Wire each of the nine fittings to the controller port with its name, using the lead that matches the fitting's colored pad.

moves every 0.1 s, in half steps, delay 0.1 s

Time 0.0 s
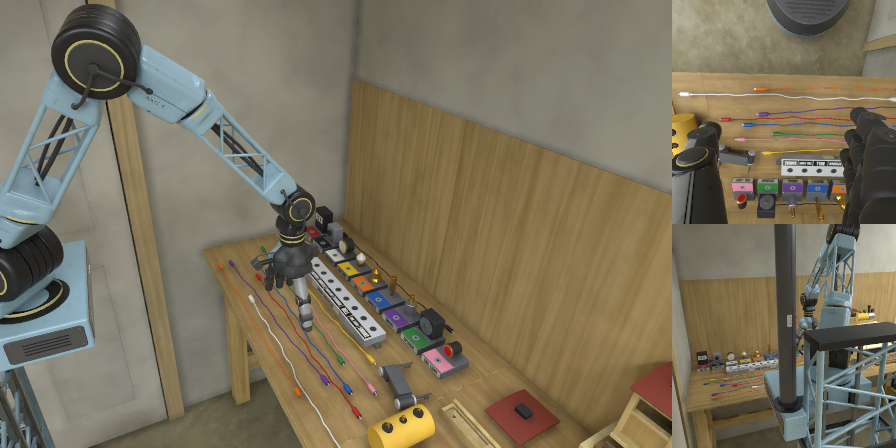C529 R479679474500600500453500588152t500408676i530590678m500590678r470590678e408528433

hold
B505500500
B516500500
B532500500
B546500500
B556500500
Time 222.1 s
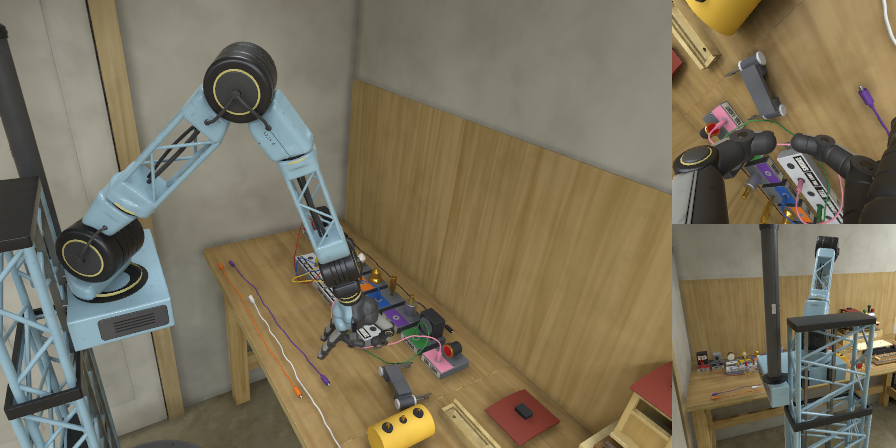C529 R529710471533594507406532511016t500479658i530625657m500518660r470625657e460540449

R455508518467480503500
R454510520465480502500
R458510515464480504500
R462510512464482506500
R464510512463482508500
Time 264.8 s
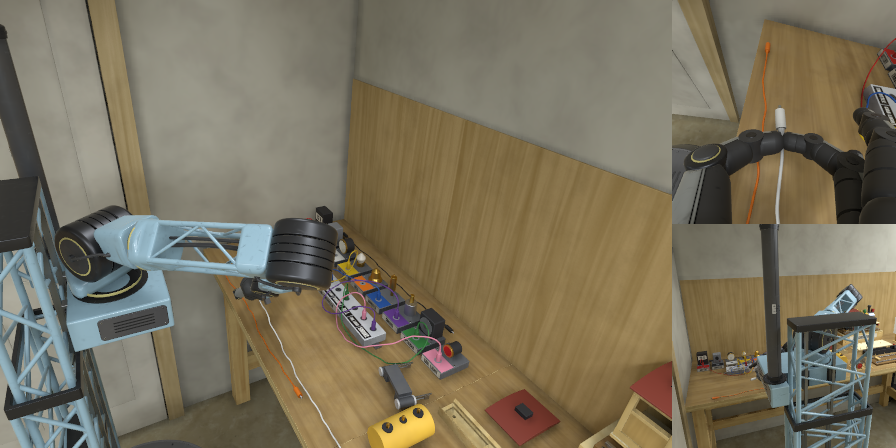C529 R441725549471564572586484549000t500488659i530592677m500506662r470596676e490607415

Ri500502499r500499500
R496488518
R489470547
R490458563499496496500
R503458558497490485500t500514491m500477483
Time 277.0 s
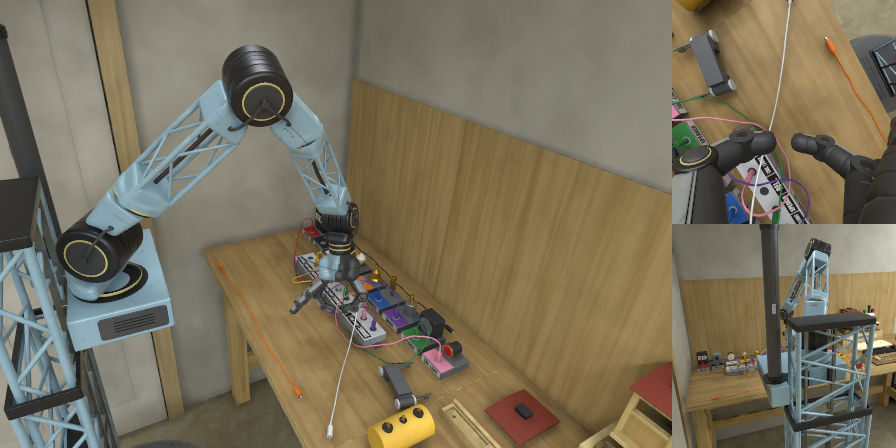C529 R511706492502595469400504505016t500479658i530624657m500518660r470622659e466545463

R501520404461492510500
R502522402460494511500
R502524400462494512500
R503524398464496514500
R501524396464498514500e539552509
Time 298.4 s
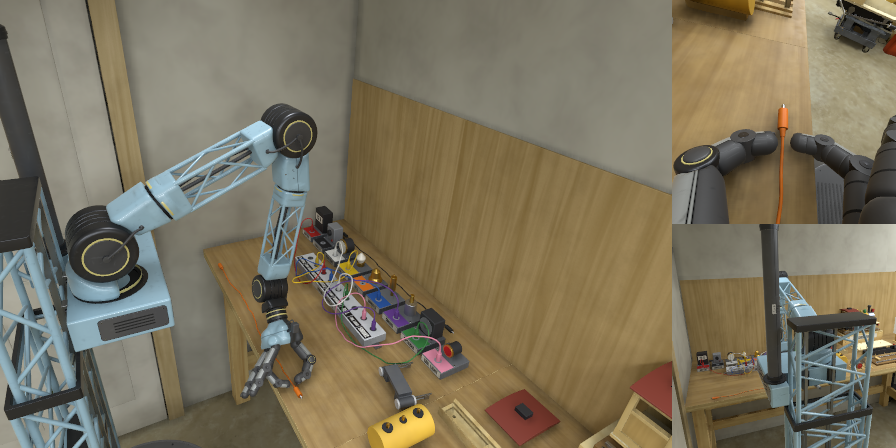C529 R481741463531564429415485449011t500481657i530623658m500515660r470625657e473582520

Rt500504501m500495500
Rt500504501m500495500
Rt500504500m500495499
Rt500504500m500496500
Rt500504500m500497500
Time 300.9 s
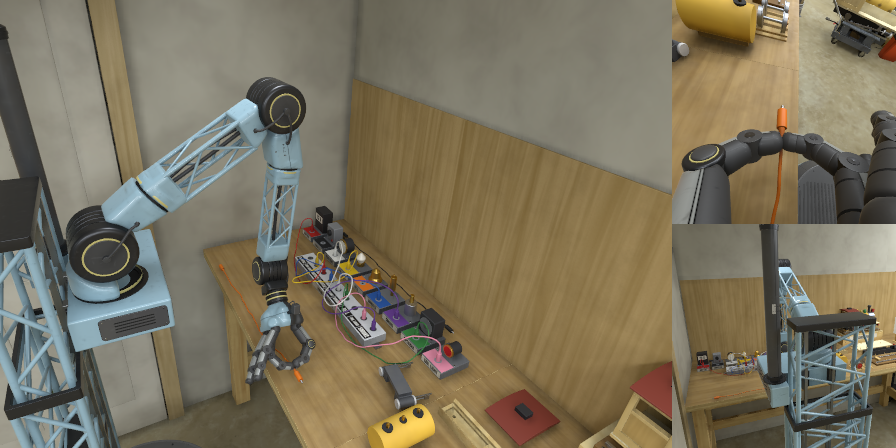C529 R481725462530564429416483449000t500487658i530608669m500506661r470609669e466565515

R500500500t500508495i500497502m500486491r500496502
R505480513503500497500t500509495i500496503m500485490r500497502
R511454531510502494500i500495502m500484490r500496502
R519442550519504490500t500510494i500496502m500484489r500496502
R525450559527508488500i500496502m500483489r500496502
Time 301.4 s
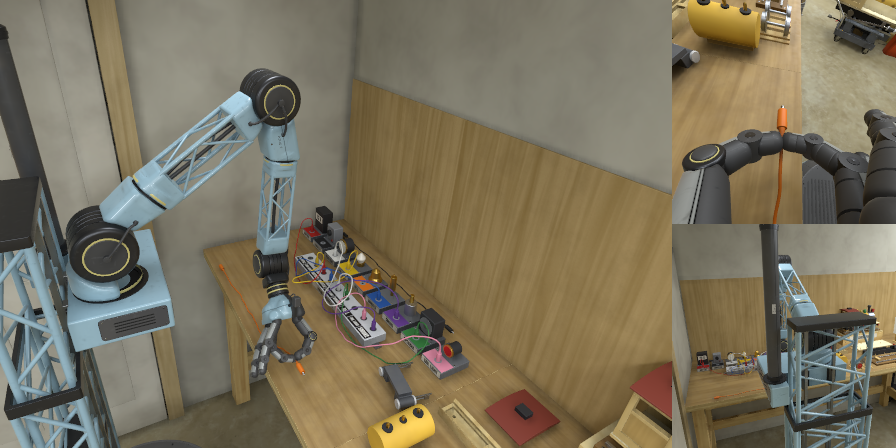C529 R483718468532567433414490449000t500487658i530602672m500506661r470603672e460556512

R529464562532512487500t500511494m500482488
R529470560534514487500t500511493i500497502r500497502
R526472557534514487500t500512493i500498501m500481487e471448454
R527474553536514488500i500500499m500480486r500500501
R525476551535516490500t500513492i500502499r500502499
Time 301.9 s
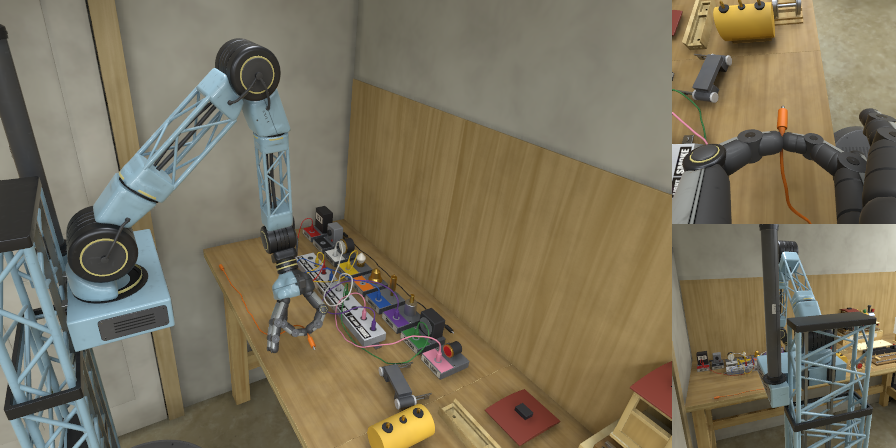C529 R490710484534580450409513460000t500487658i530599674m500506661r470600674e451541501

R526476547535516492500i500504498m500479485r500503498
R526476547534516493500i500505498m500478484r500504497
R525478545536516494500t500514491i500504498m500477484r500504497
R525478545536516494500m500477483r500504498
R525478543536518494500t500515490m500476482
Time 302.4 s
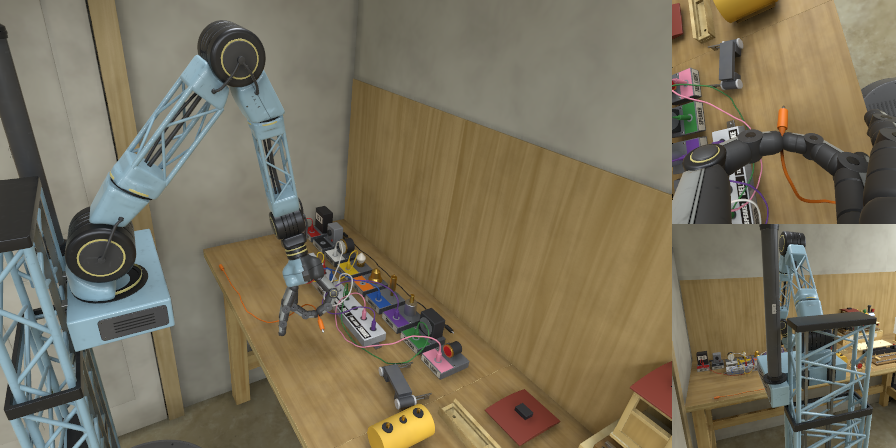C529 R496705496533590471406529481000t500488658i530605671m500506661r470605671e445533492

R525478543536518496500m500475482r500501500
R525478543535516498500t500516490m500475481
R525480543535516498500t500516489m500474480r500499501
R526480541535518498500t500517489i500499500m500473480r500499501
R526480541535518500500m500473479r500498501
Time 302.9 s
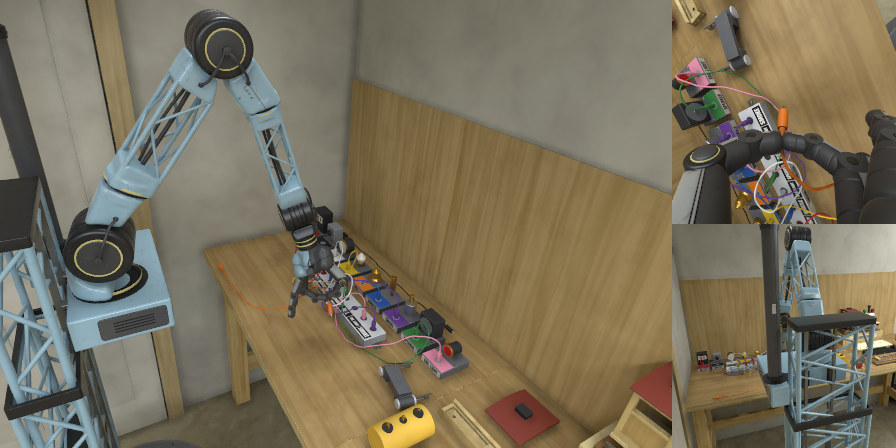C529 R503700508533594494406534506000t500488658i530605671m500506661r470606671e441529485

R526480541534516502500t500517488m500472478r500499500
R526480541534516502500t500518488i500499501
R526482541534516502500m500471477r500499500
R525484543534514504500t500519487i500498501m500470476r500498501e485498529
R527484545534514504500e487502540
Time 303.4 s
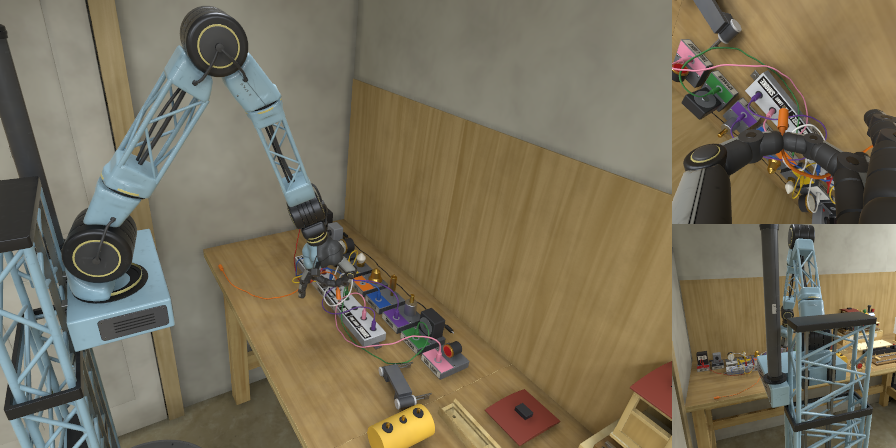C529 R509695519533593517408527529000t500488658i530603672m500506661r470603672e440527483

R528484547534512504500t500519486i500498501m500469474r500498501
R535484553534514504500t500520486m500468474
R540494556536512506500i500499501m500468473r500498501
R543512565537512510500t500521485i500498501m500467472
R542536561532510511500r500498501
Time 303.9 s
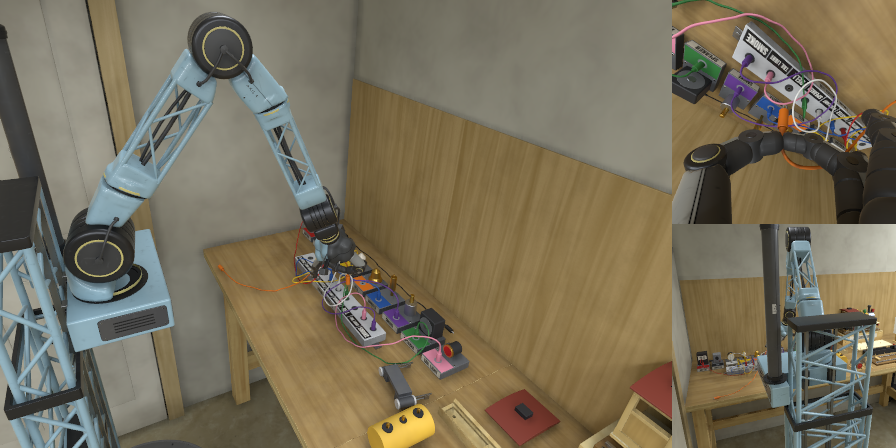C529 R518693533531586540412510546000t500488658i530601673m500506661r470601673e445532486

R534566539522508511500t500521484i500498501m500466471r500498501
R523584517513506507500t500522484m500466470r500498501
R511586505i500498501m500465470r500498501
R506574501502500500500t500522483m500465469r500498501
R500562500t500523483i500498501m500464468r500498501
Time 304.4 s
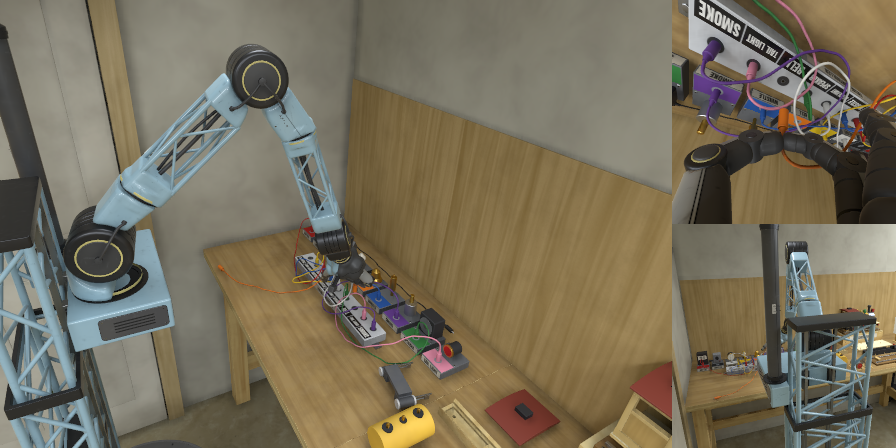C529 R523711539528583548414500550000t500488658i530598675m500506661r470599674e462547491

R500546498t500521485i500497501m500466472r500497502
R498524500t500518488i500493503m500470477r500493503
R498506500t500515490i500492504m500475482r500492504
Rt500513492i500495502m500479485r500494502
Ri500499500r500499500
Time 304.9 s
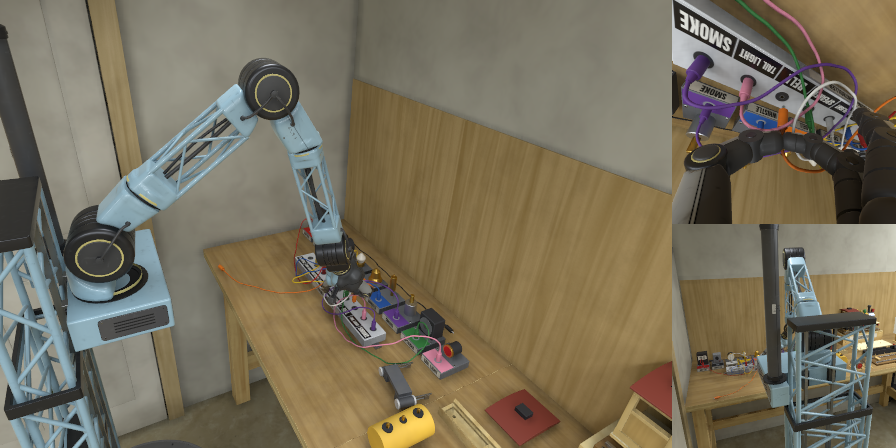C529 R523717539528583548413500550000t500488659i530591678m500506662r470591678e465551494

Ri500502499r500502499
Ri500503499r500503499
Ri500503499r500503499
R500502500
R502514498
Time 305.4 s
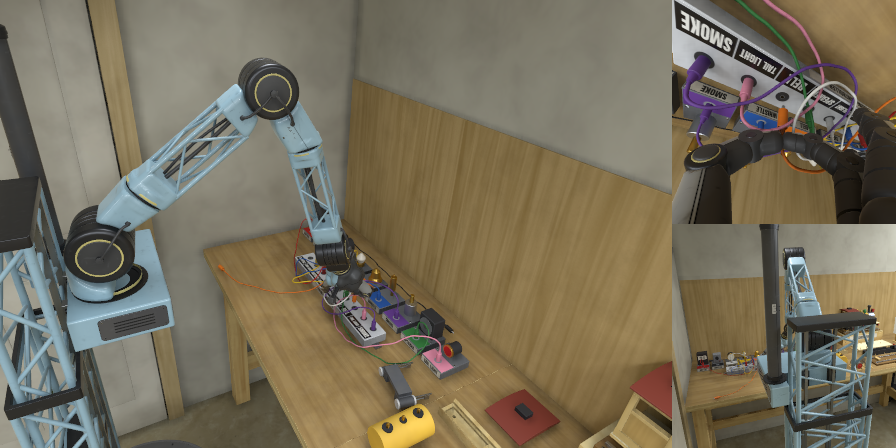C529 R523718539528583548413500550000t500488659i530593677m500506662r470593677e465551495

R503526497
R504526501
R505518505
R504512509t500514490m500477483
R504512509t500517489m500473480
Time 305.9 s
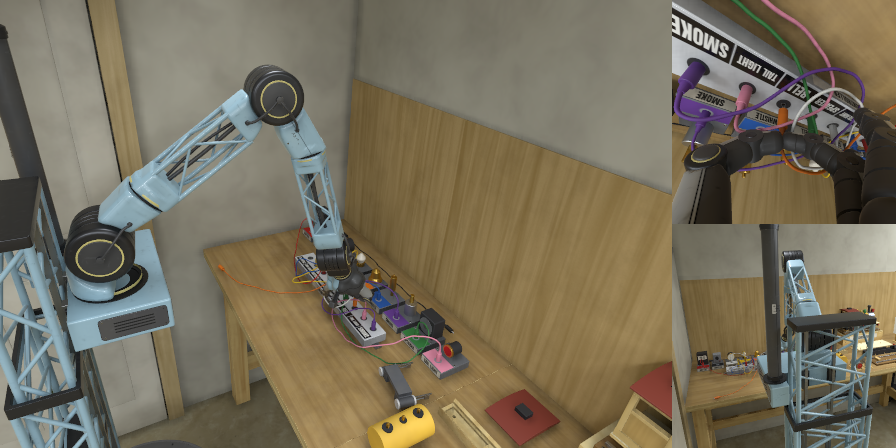C529 R524722540528583548413500550000t500488659i530594677m500506662r470594677e467556497

R503514503t500514491i500499500m500478484r500499500
R500512498t500513492m500479485
R497510495t500515490i500501500m500475482r500501500
Rt500518488m500472478
Rt500520486m500469474
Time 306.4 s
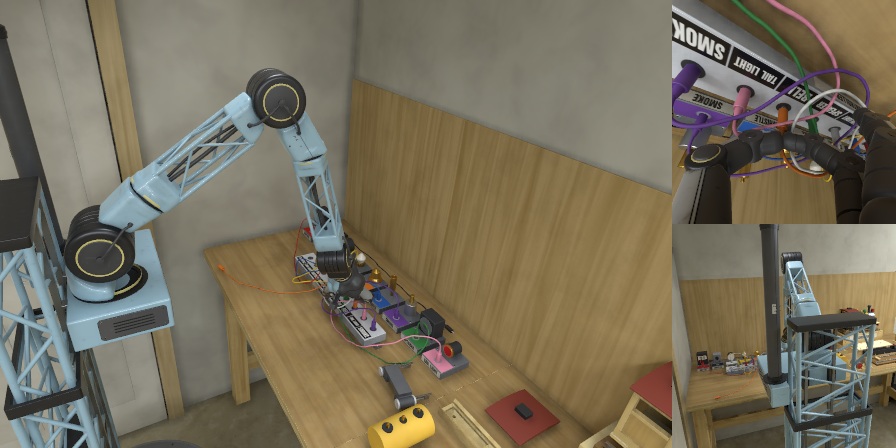C529 R524724540528583548413500550000t500488659i530594677m500506662r470594677e468557498

Rt500522484m500466471
Rt500524482m500463467
R500506502495500505500t500525481m500462465
R500506502487500511500
R502504502480500514500e516494446
R500502502481500512500
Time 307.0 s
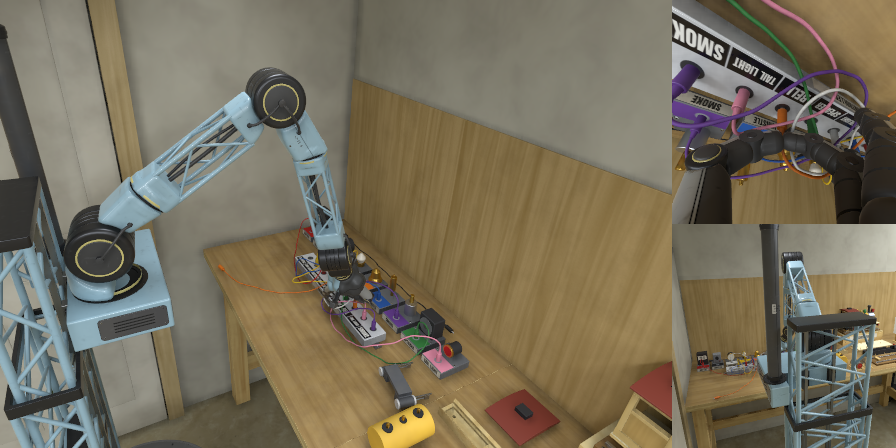C529 R524724540524587543413499550000t500489659i530595677m500506662r470595677e469556493

R502502500486500509500e515502462
R502502500490500506500e508504481
R503504503491500504500e500504508
R504506501491500504500
R502506502491500504500
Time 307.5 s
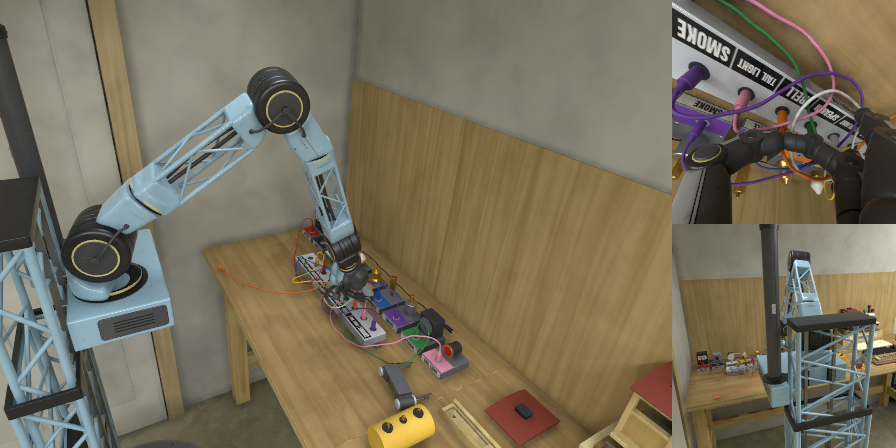C529 R525724540519592533413500550000t500489659i530595677m500506662r470595677e469556492

R501504504490500506500
R502508500e474506568
R500514498e492512537
R498522498e508514510
R500528500e516518500
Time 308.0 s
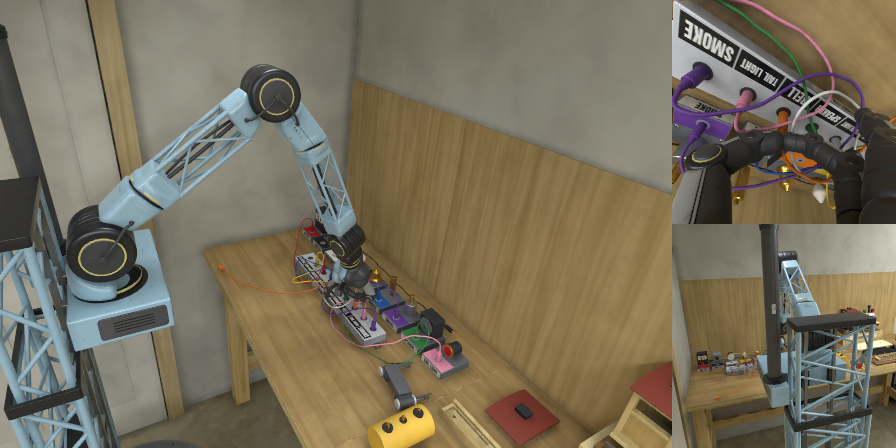C529 R525725540516594529413500550000t500489659i530595677m500507662r470595677e465556505

R500524502e515516495
hold
R502514500t500524482
R500504500
R502498502
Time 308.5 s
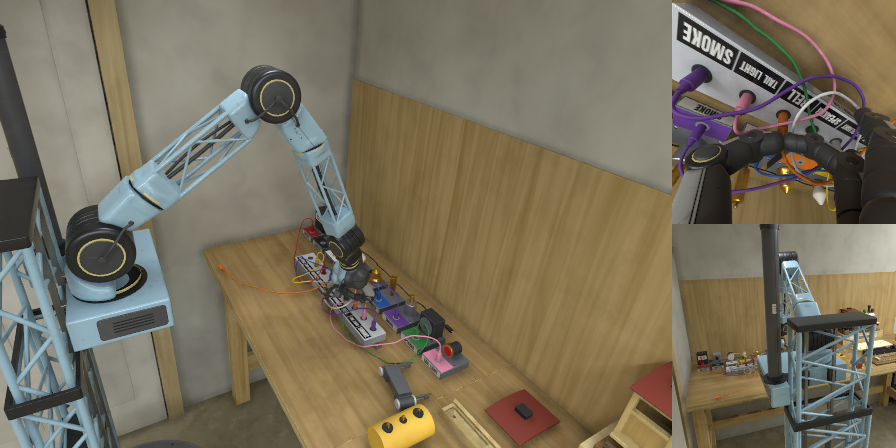C529 R525725540516594529413500550000t500489658i530595677m500507661r470595677e464556505

R500492502
R500492502t500524481
Ri500499500m500462466
Rt500524481m500463466
Rt500525480m500461464
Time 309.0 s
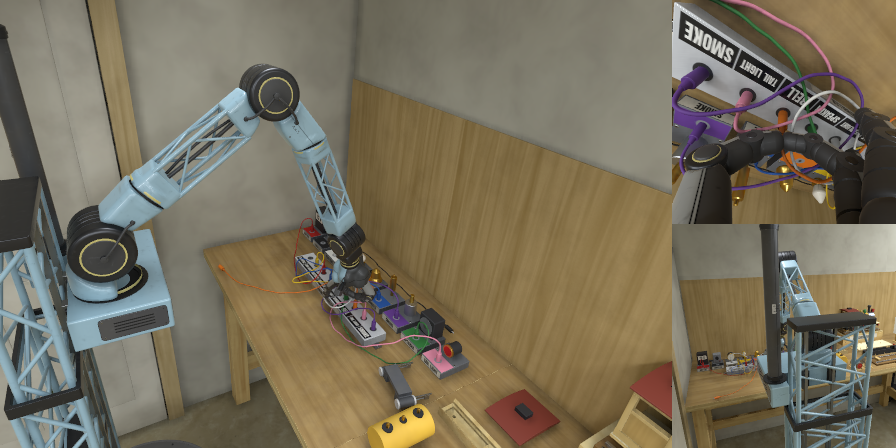C529 R525725541516594529413499550000t500489659i530594677m500506662r470595677e463556506

Ri500501500
Rt500523482i500503499m500464467r500502499
R500500500t500512490i500514493m500479482r500513493
Rt500498497i500517491m500501494r500523486
Rt500491499i500526483m500512498r500519488
Rt500490499i500519486m500513498r500516489
Rt500490501i500510492m500513501r500512491
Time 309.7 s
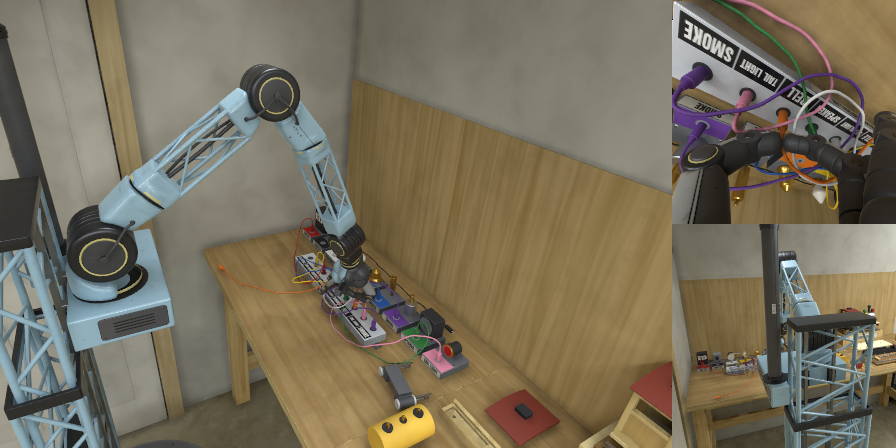C529 R525724541516594529413500550008t500483657i530620661m500514659r470617663e464556506

R499490496t500493501i500505496m500505501
R496470491t500495501m500500501
R493444486
R491424486t500500501
R492410488t500503500
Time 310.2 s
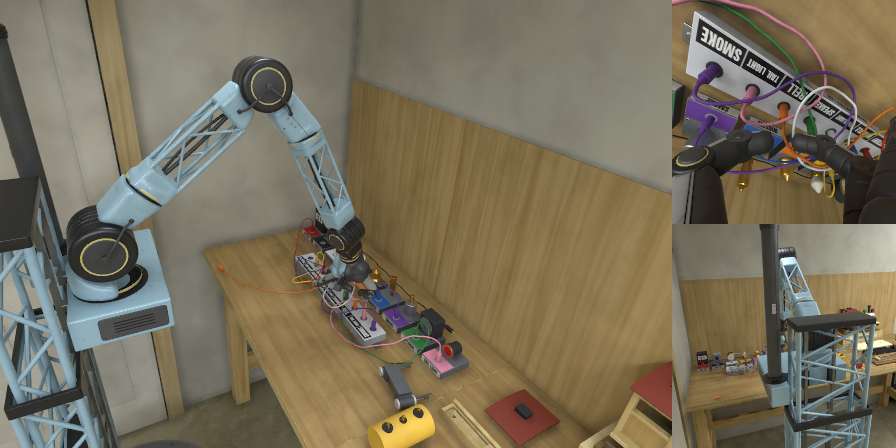C529 R524715539516594529413500550019t500476658i530624657m500518660r470624658e457549506

R494400490
R480406497500502502500
R456428514505506503500
R429460531509512504500e452456475
R413490540515520506500e471466465
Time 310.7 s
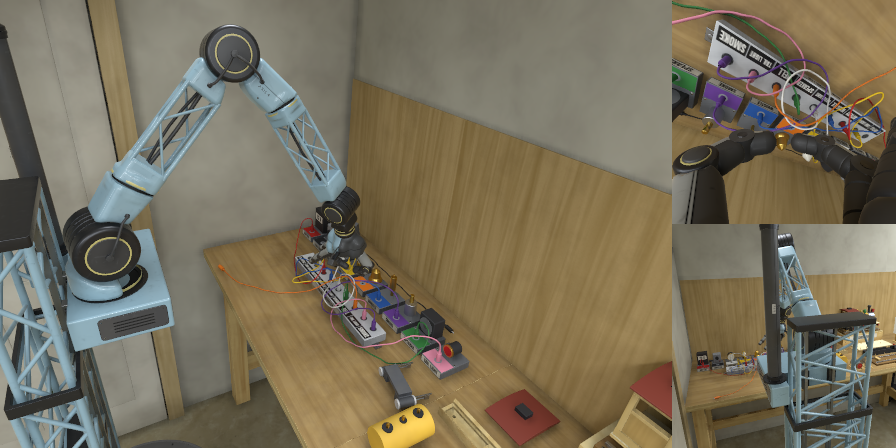C529 R515695540516593532416496554016t500479658i530625657m500518660r470624658e440535504

R413506540517522506500e488476462
R427512533513522505500e496486470
R441510525509518504500e499490477
R448510521507518504500e496494491
R448510521507516504500e484496515
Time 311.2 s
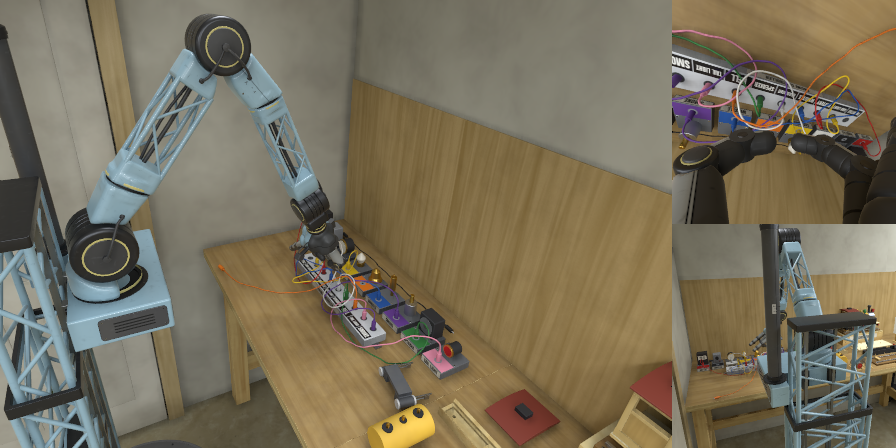C529 R498697549520591538427488567016t500479658i530625657m500518660r470624658e438531498

R450512523505518503500e468498542
R447512525502518502500e459498554
R448510523500518502500e455498553
R448510523500520500500e453498553
R441512525500522502500e449500552
